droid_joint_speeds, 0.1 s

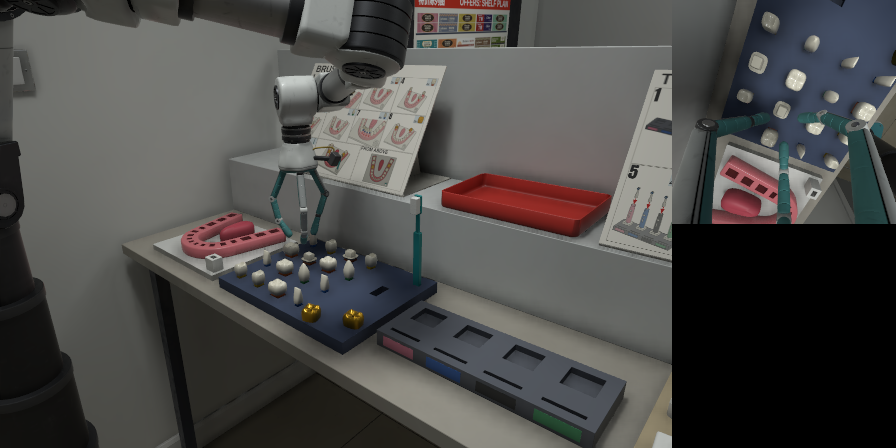R joints 63 63 -84 97 -105 73 66, 459 -310 70, 0 0 -100, -86 51 0, 47, tips 0 -30 200, 26 15 199, -26 15 199. Torso joints 500. Base. Camera -445 -721 466, 88 32 -36, 33 -94 -3

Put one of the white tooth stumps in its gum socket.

[-0.17, -0.08, -0.02, -0.22, 0.02, -0.21, -0.21, 0.73, 0.000, 0.000, 0.000, 0.000, 0.000, 0.000, 0.000, 0.000, 0.000, 0.000, 0.000, 0.000, 0.00]
